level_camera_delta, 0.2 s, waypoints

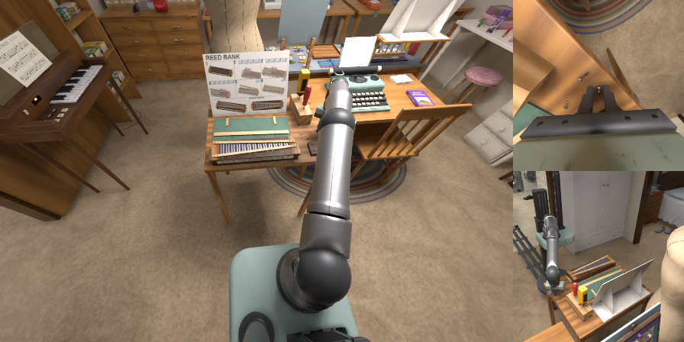R 330 667 711, -9 98 -15, 85 0 -53, 18. Camera 1453, 0 82 57, 100 0 0

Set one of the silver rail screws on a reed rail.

R499509500500500500500
